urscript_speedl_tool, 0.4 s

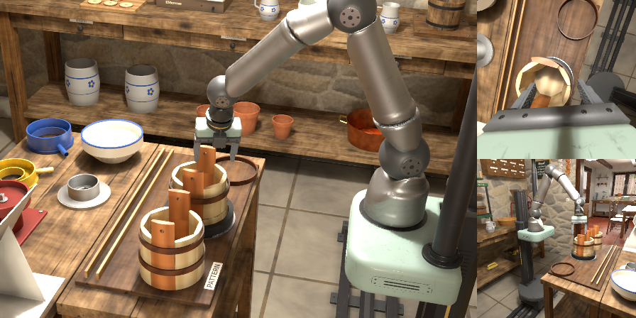R -27 837 1446, -8 95 29, 99 3 15, 83. Base. Camera 1042, 2 50 86, 100 -4 0

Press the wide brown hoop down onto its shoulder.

speedl(in_tool([-0.005, -0.086, 0.020, -0.13, -0.38, 0.61]), a=5)
rq_move(5)
set_base([0.000, 0.000, 0.000])
